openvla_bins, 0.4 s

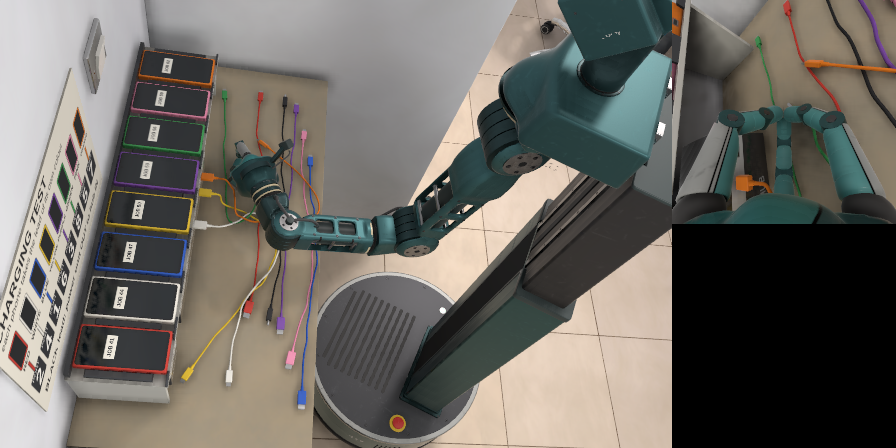R -205 -141 1406, -38 -41 83, 24 82 52, 3, tips 0 -11 150, 8 4 149, -8 5 149. Base. Camera 1228, 17 -47 -87

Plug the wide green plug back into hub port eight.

124 134 130 149 131 119 24 128 128 128 128 128 128 128 128 128 128 128 128
